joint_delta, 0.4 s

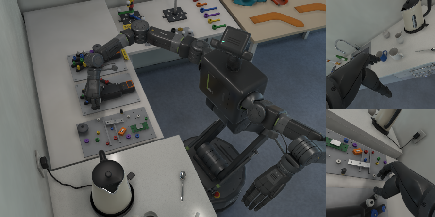R joints 96 62 -92 78 119 -58 -45, 559 -335 930, 4 6 -100, 60 80 7, 32, tips 16 22 125, 24 69 126, 7 69 125, -10 41 60, -22 41 54. L joints 33 106 12 94 106 -90 7, 351 503 1201, 0 0 -100, -100 0 0, 96, tips 15 12 123, 21 -106 124, 4 -106 125, -13 -107 122, -28 -104 102. Torso joints 240. Base. Camera 914 705 2250, -37 -50 -78, -83 55 4

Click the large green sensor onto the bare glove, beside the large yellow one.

R537386436536307627867499t499502500i500501500m499501500r500500503l501498504 L501498498501498500501500 B500500500
